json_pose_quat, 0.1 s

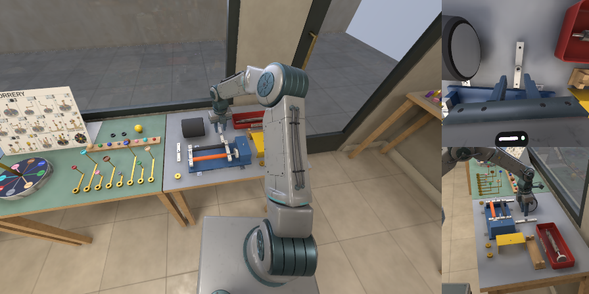R 619 170 64, -1 0 -100, 35 -94 0, 34. Base. Camera -1 152 695, 62 1 -79, 2 -100 0
{"arm": {"position": [0.619, 0.170, 0.064], "rotation": [0.000, 0.984, 0.177, -0.004], "gripper": 0.034}, "base": [0.000, 0.000, 0.000]}

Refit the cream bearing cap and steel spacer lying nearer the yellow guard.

{"arm": {"position": [0.632, 0.166, 0.048], "rotation": [0.000, 0.995, 0.104, -0.004]}}
